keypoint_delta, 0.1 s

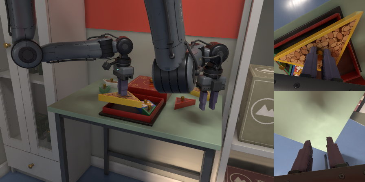R 286 335 768, 0 100 0, 97 0 23, 32. L -52 341 904, -1 100 1, -53 -1 85, 15. Base. Camera 1269, 1 35 94, 100 -4 0

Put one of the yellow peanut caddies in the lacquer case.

R500500500499500500499500500 L526512487512501486495500510 B500500500
